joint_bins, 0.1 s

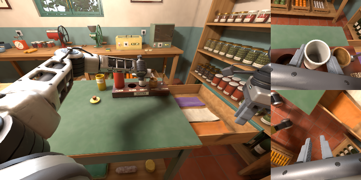R joints 114 24 -107 85 112 -87 -32, 481 -97 981, 0 -2 -100, 100 -2 0, 22. L joints 97 49 -110 81 44 -54 -101, 659 376 916, 71 33 -62, 42 -91 -1, 48. Torso joints 344. Base. Head 35 34. Camera 112 51 1235, 67 48 -57, 58 -81 0

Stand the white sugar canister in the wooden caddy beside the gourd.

128 128 128 128 128 128 128 51 127 128 128 129 127 128 129 100 128 128 128 128 128 128
